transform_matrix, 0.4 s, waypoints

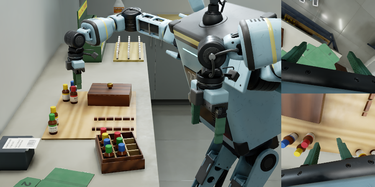R 467 -473 127, 0 0 -100, -4 100 0, 45. L 313 399 284, 0 0 -100, 0 100 0, 110. Base. Camera 818 1233 761, -33 -87 -37, -93 36 0
right matrix: -0.999 -0.036 -0.003 0.467 -0.036 0.999 0.000 -0.473 0.003 0.000 -1.000 0.127; gripper: 0.045
left matrix: -1.000 -0.001 0.002 0.313 -0.001 1.000 -0.001 0.399 -0.002 -0.001 -1.000 0.284; gripper: 0.110
base: 0.000 0.000 0.000

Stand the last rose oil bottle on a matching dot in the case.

right matrix: -0.999 -0.036 -0.002 0.473 -0.036 0.999 -0.005 -0.550 0.003 -0.005 -1.000 0.115
left matrix: -1.000 -0.001 0.001 0.314 -0.001 1.000 -0.001 0.399 -0.001 -0.001 -1.000 0.283
